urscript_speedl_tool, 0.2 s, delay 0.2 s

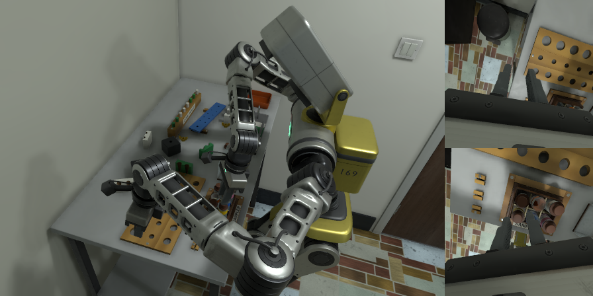R 50 718 636, -20 98 -4, -22 0 98, 27. L -158 663 476, -20 98 5, 22 -1 98, 27. Base. Camera 833, 4 64 77, 100 -6 0

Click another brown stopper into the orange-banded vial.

speedl(in_tool([-0.079, 0.258, -0.034, -0.02, -0.11, 0.27]), a=5) # right
rq_move(192) # right
speedl(in_tool([0.000, 0.000, 0.000, 0.00, 0.00, 0.00]), a=5) # left
rq_move(192) # left
set_base([0.000, 0.000, 0.00])
